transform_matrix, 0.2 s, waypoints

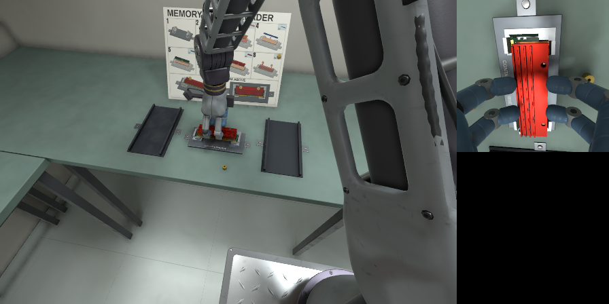R 708 319 41, -10 0 -100, 100 0 -10, 30, tips 18 -24 130, 18 22 130, -18 22 130, -18 -23 130. Camera 272 203 546, 58 10 -81, 17 -98 0
matrix: 0.004 0.995 -0.096 0.708 1.000 -0.004 0.002 0.319 0.001 -0.096 -0.995 0.041; gripper: 0.030; thumb: 0.018 -0.024 0.130; index: 0.018 0.022 0.130; middle: -0.018 0.022 0.130; ring: -0.018 -0.023 0.130

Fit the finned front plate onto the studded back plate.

matrix: 0.007 0.995 -0.098 0.709 1.000 -0.007 0.001 0.319 0.001 -0.098 -0.995 0.036; gripper: 0.015; thumb: 0.018 -0.023 0.130; index: 0.018 0.018 0.129; middle: -0.018 0.017 0.128; ring: -0.018 -0.018 0.128
